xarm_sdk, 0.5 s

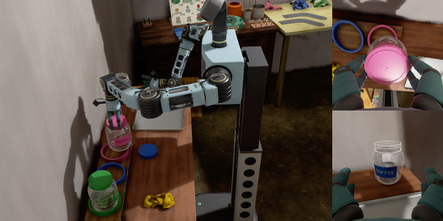R 485 -425 98, 96 -21 -18, -21 -98 -1, 112, tips 19 -81 121, 19 81 121, -19 81 122, -19 -81 122. L 542 68 212, -1 0 -100, 10 -100 0, 82, tips 19 48 131, 19 -50 131, -19 -51 131, -19 49 132. Base. Camera 204 1459 1272, 6 -81 -59, -100 -3 -6
right.set_servo_cartesian([485.1, -424.6, 97.8, -177.9, -79.9, -14.3])
right.set_gripper_position(850)
right.move_thumb(18.7, -80.5, 121.5)
right.move_index(18.6, 80.9, 121.3)
right.move_middle(-18.6, 81.3, 121.7)
right.move_ring(-18.6, -80.7, 121.5)
left.set_servo_cartesian([541.5, 68.2, 211.5, 179.9, 0.3, 5.7])
left.set_gripper_position(627)
left.move_thumb(19.2, 48.2, 131.0)
left.move_index(18.6, -50.3, 131.2)
left.move_middle(-18.6, -50.7, 131.4)
left.move_ring(-18.6, 48.7, 131.8)
base.move(0.0, 0.0, 0.0)

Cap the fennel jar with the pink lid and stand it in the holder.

right.set_servo_cartesian([485.1, -424.0, 97.6, -178.0, -79.9, -14.3])
right.move_thumb(18.7, -81.3, 121.1)
right.move_index(18.6, 80.8, 121.4)
right.move_middle(-18.6, 81.2, 121.7)
right.move_ring(-18.6, -81.1, 121.1)
left.set_servo_cartesian([564.6, 90.6, 208.0, 180.2, 0.1, 41.5])
left.set_gripper_position(514)
left.move_thumb(18.2, 13.0, 126.1)
left.move_index(21.6, 5.5, 117.2)
left.move_middle(-16.1, 4.6, 118.4)
left.move_ring(-16.1, -4.2, 118.7)
base.move(0.1, 0.0, 0.0)
